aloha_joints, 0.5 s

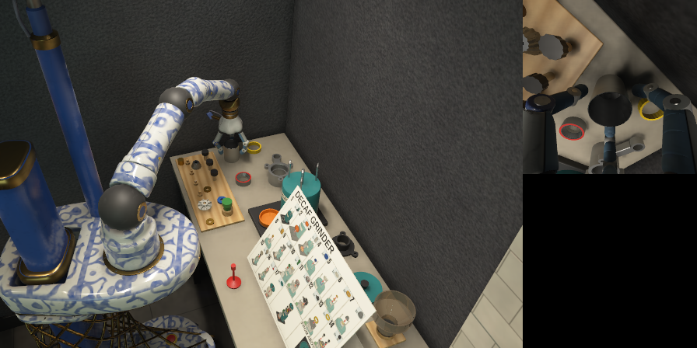R joints -70 68 -13 51 13 62 33, 328 568 857, 1 0 -100, 89 45 1, 72, tips 0 -44 146, 38 22 146, -38 22 146. Torso joints 576. Base. Camera 330 -799 1957, 6 74 -67, 100 -6 2
[-1.230, 1.192, -0.226, 0.886, 0.222, 1.080, 0.569, 0.51, 0.000, -0.044, 0.146, 0.038, 0.022, 0.146, -0.038, 0.022, 0.146, 0.576, 0.000, 0.000, 0.000]

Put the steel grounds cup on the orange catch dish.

[-1.230, 1.191, -0.226, 0.886, 0.222, 1.080, 0.569, 0.37, 0.000, -0.035, 0.137, 0.029, 0.017, 0.134, -0.029, 0.017, 0.134, 0.576, 0.000, 0.000, 0.000]
